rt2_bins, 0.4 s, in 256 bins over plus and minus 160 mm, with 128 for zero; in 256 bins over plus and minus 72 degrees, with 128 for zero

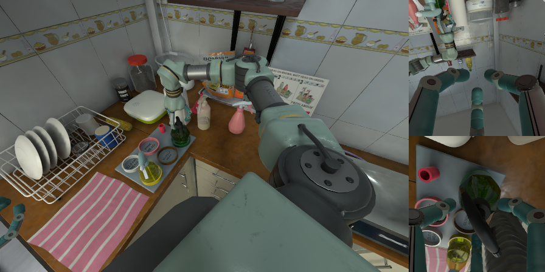R 563 -336 160, 2 1 -100, -100 -9 -3, 68, tips 0 -42 147, 36 21 147, -36 21 147. L 475 196 298, 50 -87 0, 80 46 -38, 26, tips 0 21 146, 18 -11 147, -18 -10 146. Base. Head -44 49. Camera 83 -54 671, 47 -46 -75, -69 -72 0

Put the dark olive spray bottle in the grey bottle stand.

0 97 108 160 128 128 128 124 128 128 128 128 128 128 128 128 128 128 128 128 128 128 128 208 128 128 128 128 128 128 128 128 128 128 128 128 128 128
